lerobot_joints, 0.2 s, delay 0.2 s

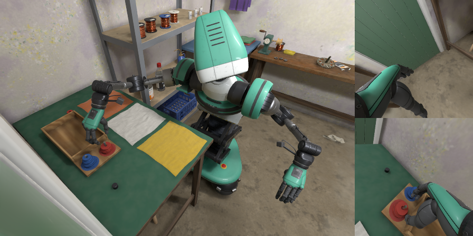R joints 93 53 -43 90 65 -85 15, 671 -298 887, 1 0 -100, 98 18 1, 49, tips 15 15 124, 24 78 125, 6 79 125, -10 41 66, -22 39 59. L joints -27 19 63 138 68 -76 -20, 311 459 685, 0 0 -100, -100 0 0, 96, tips 15 12 123, 21 -106 124, 4 -106 125, -13 -107 122, -28 -104 102. Torso joints 76. Base. Camera 899 291 1488, -59 -43 -68, -58 82 -1
{"right_j1.pos": 92.5, "right_j2.pos": 52.7, "right_j3.pos": -42.8, "right_j4.pos": 89.8, "right_j5.pos": 65.3, "right_j6.pos": -84.9, "right_j7.pos": 15.3, "right_grip.pos": 51, "right_thumb_x.pos": 15.4, "right_thumb_y.pos": 14.7, "right_thumb_z.pos": 124.4, "right_index_x.pos": 23.8, "right_index_y.pos": 78.4, "right_index_z.pos": 125.5, "right_middle_x.pos": 6.4, "right_middle_y.pos": 79.0, "right_middle_z.pos": 125.0, "right_ring_x.pos": -9.7, "right_ring_y.pos": 40.5, "right_ring_z.pos": 65.6, "right_little_x.pos": -21.5, "right_little_y.pos": 39.5, "right_little_z.pos": 59.3, "left_j1.pos": -27.4, "left_j2.pos": 19.3, "left_j3.pos": 63.1, "left_j4.pos": 137.5, "left_j5.pos": 68.2, "left_j6.pos": -75.6, "left_j7.pos": -19.7, "left_grip.pos": 100, "left_thumb_x.pos": 15.0, "left_thumb_y.pos": 12.0, "left_thumb_z.pos": 123.1, "left_index_x.pos": 21.1, "left_index_y.pos": -105.6, "left_index_z.pos": 124.2, "left_middle_x.pos": 4.0, "left_middle_y.pos": -106.2, "left_middle_z.pos": 125.3, "left_ring_x.pos": -12.6, "left_ring_y.pos": -106.9, "left_ring_z.pos": 121.5, "left_little_x.pos": -28.2, "left_little_y.pos": -104.4, "left_little_z.pos": 102.2, "t1.pos": 76.1, "forward.pos": 0.0, "left.pos": 0.0, "turn_left.pos": 0.0}

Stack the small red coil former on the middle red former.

{"right_j1.pos": 89.2, "right_j2.pos": 59.9, "right_j3.pos": -39.6, "right_j4.pos": 92.0, "right_j5.pos": 67.7, "right_j6.pos": -84.3, "right_j7.pos": 14.3, "right_grip.pos": 51, "right_thumb_x.pos": 15.4, "right_thumb_y.pos": 15.0, "right_thumb_z.pos": 124.4, "right_index_x.pos": 23.8, "right_index_y.pos": 78.3, "right_index_z.pos": 125.5, "right_middle_x.pos": 6.4, "right_middle_y.pos": 78.3, "right_middle_z.pos": 125.1, "right_ring_x.pos": -9.7, "right_ring_y.pos": 40.6, "right_ring_z.pos": 65.5, "right_little_x.pos": -21.3, "right_little_y.pos": 39.5, "right_little_z.pos": 59.0, "left_j1.pos": -27.3, "left_j2.pos": 19.4, "left_j3.pos": 63.0, "left_j4.pos": 137.4, "left_j5.pos": 68.1, "left_j6.pos": -75.6, "left_j7.pos": -19.6, "left_grip.pos": 100, "left_thumb_x.pos": 15.0, "left_thumb_y.pos": 12.0, "left_thumb_z.pos": 123.1, "left_index_x.pos": 21.1, "left_index_y.pos": -105.6, "left_index_z.pos": 124.2, "left_middle_x.pos": 4.0, "left_middle_y.pos": -106.2, "left_middle_z.pos": 125.3, "left_ring_x.pos": -12.6, "left_ring_y.pos": -106.9, "left_ring_z.pos": 121.5, "left_little_x.pos": -28.2, "left_little_y.pos": -104.4, "left_little_z.pos": 102.2, "t1.pos": 76.0, "forward.pos": 1.1, "left.pos": 10.6, "turn_left.pos": 3.0}
